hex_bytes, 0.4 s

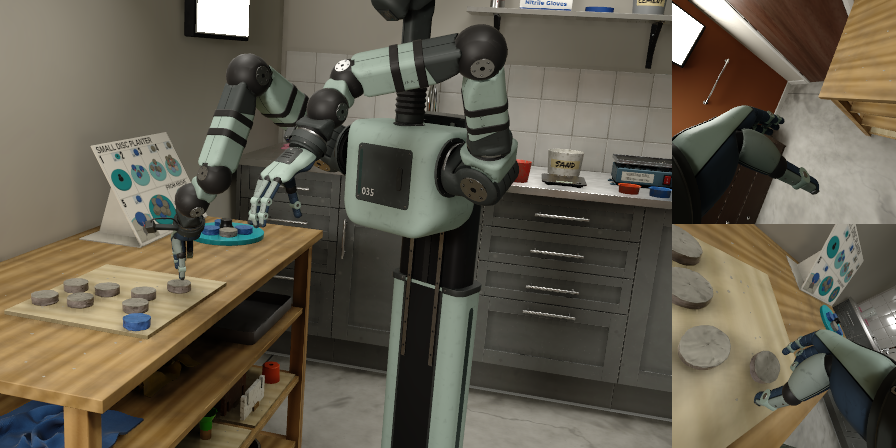R -315 486 1546, 1 100 1, -32 0 95, 44, tips 13 1 105, 13 78 105, 5 37 62, -8 34 55. L -83 271 1188, 0 100 0, 68 0 74, 81, tips 13 10 103, 18 -89 104, 3 -89 105, -11 -90 102. Base. Camera 549, 1 23 97, 100 -6 0

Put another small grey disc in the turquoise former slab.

8338988B8800800800759800800800800800800800800800800800800800800800800800800000800800800800800800800800800800800800800800800
